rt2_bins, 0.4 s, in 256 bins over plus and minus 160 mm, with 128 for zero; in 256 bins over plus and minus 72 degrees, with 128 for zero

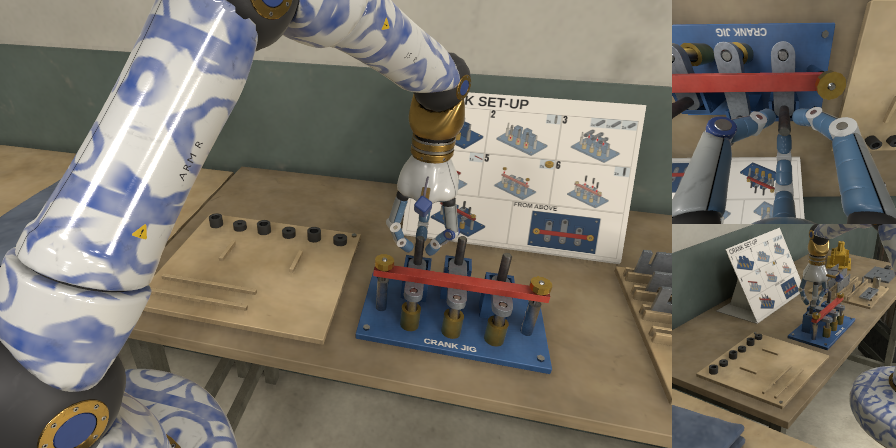R 509 -255 116, 0 0 -100, 51 86 0, 23, tips 0 -19 147, 17 10 147, -17 10 147. Base. Camera -106 -269 537, 81 20 -54, 24 -97 0

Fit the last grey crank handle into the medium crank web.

0 129 128 157 128 128 128 147 128 115 128 140 134 128 116 134 128 128 128 128
